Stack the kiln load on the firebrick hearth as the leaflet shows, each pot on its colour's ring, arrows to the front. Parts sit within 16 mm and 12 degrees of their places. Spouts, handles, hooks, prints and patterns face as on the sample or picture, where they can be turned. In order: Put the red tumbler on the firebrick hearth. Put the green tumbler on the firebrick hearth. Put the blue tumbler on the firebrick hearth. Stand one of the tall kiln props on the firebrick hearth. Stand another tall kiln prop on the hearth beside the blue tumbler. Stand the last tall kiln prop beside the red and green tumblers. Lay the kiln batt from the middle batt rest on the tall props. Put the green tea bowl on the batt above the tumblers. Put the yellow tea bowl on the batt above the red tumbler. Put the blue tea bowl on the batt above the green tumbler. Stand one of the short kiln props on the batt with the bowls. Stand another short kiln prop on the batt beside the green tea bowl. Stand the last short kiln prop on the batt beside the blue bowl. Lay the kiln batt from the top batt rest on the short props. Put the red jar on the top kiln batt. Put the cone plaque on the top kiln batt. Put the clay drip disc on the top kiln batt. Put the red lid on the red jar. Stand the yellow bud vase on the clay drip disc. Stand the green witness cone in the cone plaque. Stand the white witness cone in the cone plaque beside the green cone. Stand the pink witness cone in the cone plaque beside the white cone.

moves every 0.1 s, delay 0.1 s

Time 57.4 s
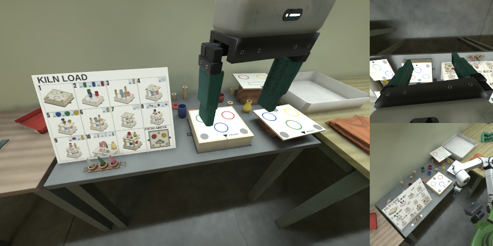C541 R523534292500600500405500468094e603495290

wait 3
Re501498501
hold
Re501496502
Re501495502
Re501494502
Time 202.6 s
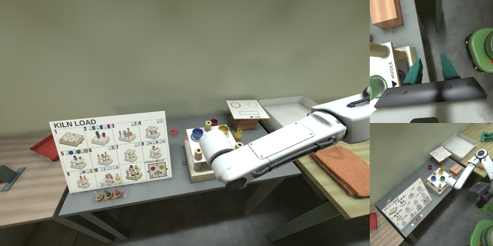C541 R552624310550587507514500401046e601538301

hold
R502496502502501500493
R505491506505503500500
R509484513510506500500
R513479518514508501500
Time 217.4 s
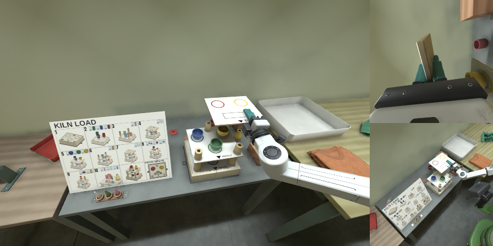C541 R564592367495500600500600500013e632572261

R466501472501497501500
R469507474
R474513477502498501500
R482519484
R490522492
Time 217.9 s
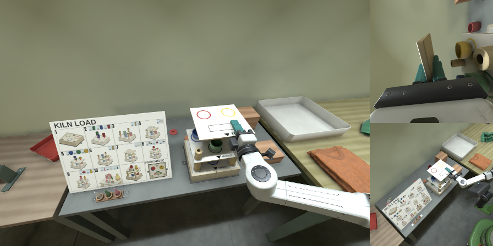C541 R549597353492500600500600500013e627581260

R496518497
R498511498
R500503500
R500500500
R500498500501500502500
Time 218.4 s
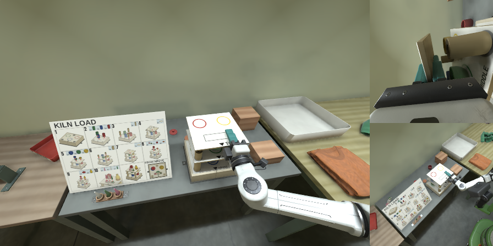C541 R547605352492500600500600500013e625585260

hold
R500498500
R501502499e500498502
R501506499e500500501
R501508499e499503499
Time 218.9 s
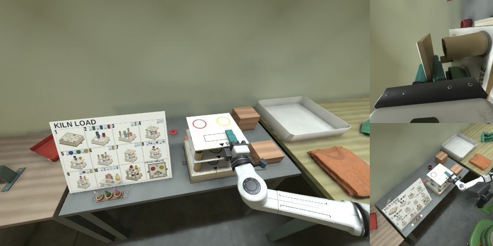C541 R547606351492500600500600500013e625584260

R500508499e498504498
R500506499e498504498
R500505499e498504498
R500504500e499503498
R500503500500500500517e499502499
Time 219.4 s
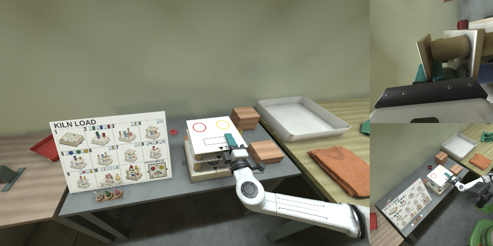C541 R548611351492500600500600500013e624586259

R500501500
hold
hold
hold
hold
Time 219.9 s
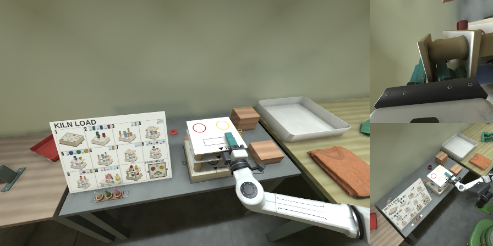C541 R548611351492500600500600500030e624586259

hold
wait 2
R500500491
R501500481
R503500466
R504500455
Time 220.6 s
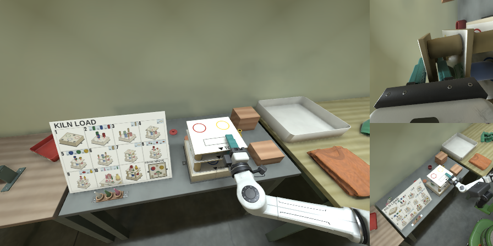C541 R548611346492500600500600500030e626587255

R504499453
R503500459
R503501470500500500500e503515460
R502500483e494528444
R500498493e492521460
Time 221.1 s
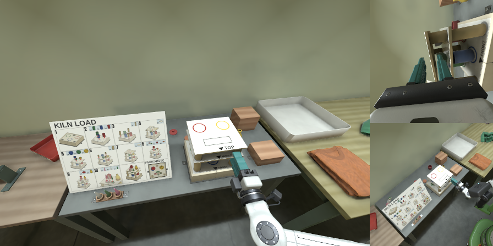C541 R550611325492500600500600500030e629593234

Re496507486
hold
hold
R500499500
R500495500e500495501
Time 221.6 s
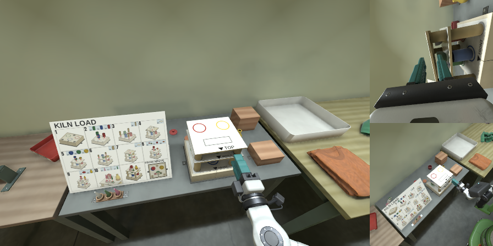C541 R550611324492500600500600500030e628595231

R500488500e500488501
R500480499e500481500
R500475499e501478500
R500474500e501478500
R500477500e500479500
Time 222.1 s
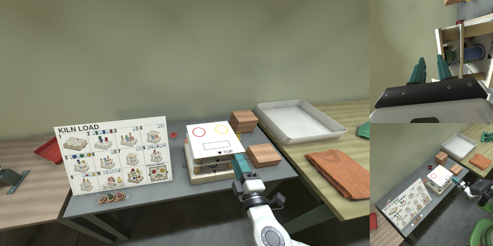C541 R550609324492500600500600500030e628595231

R500479500e500479500
R500480500e500479500
R500479500e500479500
R500482500e499480500
R500490500e499484500
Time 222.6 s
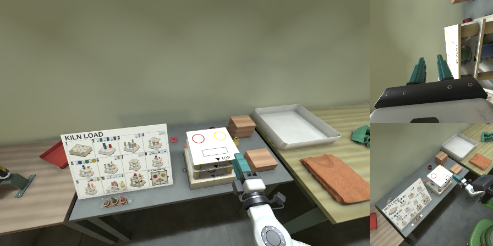C541 R550610324492500600500600500030e628595231

hold
hold
hold
hold
hold
R505500503498500499540
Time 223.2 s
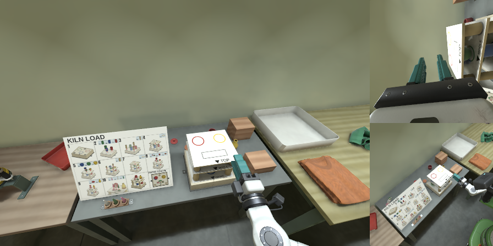C541 R550611324492500600500600500030e628595231

R511502506495500497500
R520505511490500495500
R527508516486500494500
R532509519484500493500
R533510518483500493500
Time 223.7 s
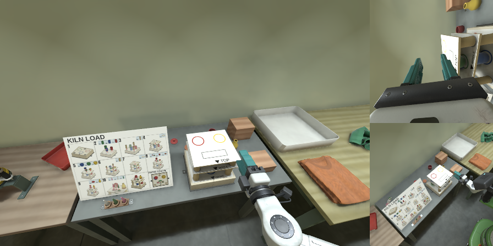C541 R559614330492517598507598484055e636584233

R534511518483500492500
R533513518483500492500
R533515518482500492500
R534515518482500492500
R534514517483500492500
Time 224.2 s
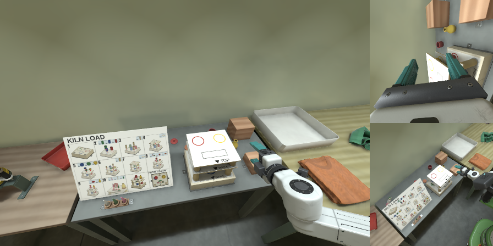C541 R576620339496545589520588457070e643566242

R534514517483501492500
R535514517483501492500
R535514517483500492500e495465525
R535514516482500492500e493474522
R534514515482501493500e490479525
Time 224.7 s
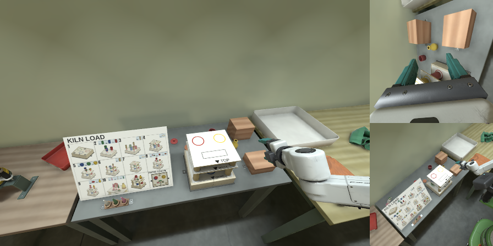C541 R596629350506573569533563430070e642541259

R534513516483501493500e488480525
R535513516483500492500e485483528
R535513515483500492500e483487528
R535513515483501492500e482495528
R535512515483501492500e480502528
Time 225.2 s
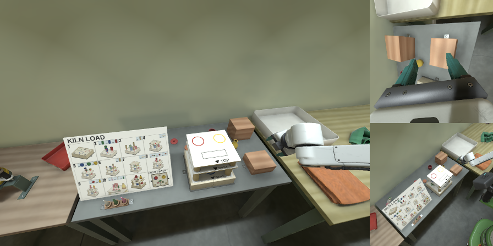C541 R615636358518589543540533414070e634534273

R534510515483500492500e480511526
R530510512484500493500e481518522
R524509510487500494500e483520517
R517506507491500496500e487519513
R511504503494500497500e492514507
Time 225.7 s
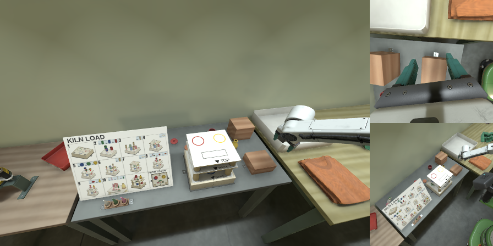C541 R630642366529594518542504409070e625542284

R505501501
hold
R500500500
hold
hold
hold
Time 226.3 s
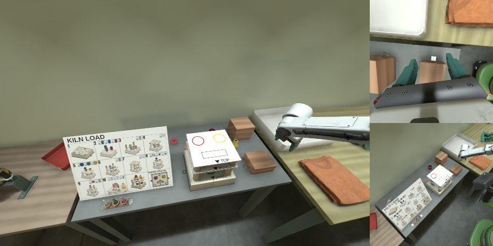C541 R632642367531594515542500409070e624544284

hold
R501500499
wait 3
B501501500
B504503500
B508506500
